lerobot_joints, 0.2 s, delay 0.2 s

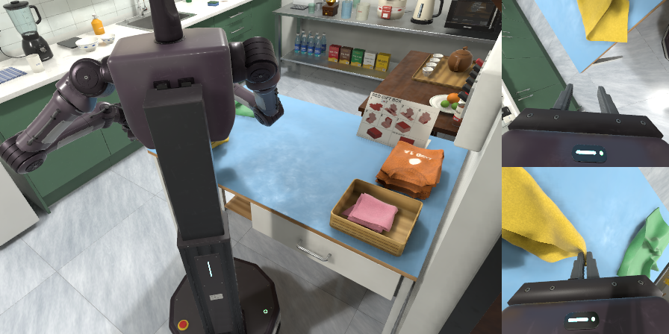R joints 28 12 -33 70 -35 -69 -16, 597 -112 882, 34 -5 -94, 93 -16 34, 4. L joints -27 54 -9 134 -25 -58 -15, 394 234 981, 58 0 -82, -82 0 -58, 47. Torso joints 872. Base. Camera -838 -106 1739, 77 -7 -63, -14 -99 -6
{"right_j1.pos": 28.1, "right_j2.pos": 11.9, "right_j3.pos": -32.8, "right_j4.pos": 70.2, "right_j5.pos": -34.6, "right_j6.pos": -69.1, "right_j7.pos": -16.3, "right_grip.pos": 4, "left_j1.pos": -27.3, "left_j2.pos": 53.9, "left_j3.pos": -9.3, "left_j4.pos": 133.9, "left_j5.pos": -24.6, "left_j6.pos": -57.6, "left_j7.pos": -15.4, "left_grip.pos": 43, "t1.pos": 872.1, "forward.pos": 0.0, "left.pos": 0.0, "turn_left.pos": 0.0}

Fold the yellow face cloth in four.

{"right_j1.pos": 28.1, "right_j2.pos": 11.9, "right_j3.pos": -32.9, "right_j4.pos": 70.3, "right_j5.pos": -34.6, "right_j6.pos": -69.1, "right_j7.pos": -16.4, "right_grip.pos": 1, "left_j1.pos": -27.4, "left_j2.pos": 53.9, "left_j3.pos": -9.2, "left_j4.pos": 133.9, "left_j5.pos": -24.6, "left_j6.pos": -57.5, "left_j7.pos": -15.3, "left_grip.pos": 43, "t1.pos": 872.1, "forward.pos": 3.1, "left.pos": -11.3, "turn_left.pos": 0.9}
